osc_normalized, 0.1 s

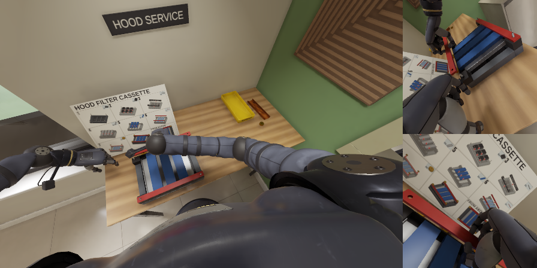R 473 69 102, 4 -6 -100, 100 8 3, 9, tips 18 29 107, 18 62 109, 6 45 63, -10 43 56, -22 41 51. L 439 329 87, 0 0 -100, -7 100 0, 40, tips 15 -9 124, 15 -84 126, 6 -44 74, -10 -40 66, -21 -39 60. Base. Head -18 58. Camera 116 -20 698, 50 -16 -85, -31 -95 0

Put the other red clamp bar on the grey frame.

[-0.008, 0.023, -0.022, -0.003, 0.004, -0.003, 1.00, 0.000, 0.000, 0.000, 0.000, 0.000, 0.000, 0.000, 0.000, 0.000, 0.000, 0.000, 0.000, 0.000, 0.000, 0.000, 0.000, 0.000, 0.000, 0.000, 0.000, 0.000, 0.18, 0.000, 0.000, 0.000, 0.000, 0.000, 0.000, 0.000, 0.000, 0.000, 0.000, 0.000, 0.000, 0.000, 0.000, 0.000, 0.000, 0.000, 0.000, 0.000, 0.000]
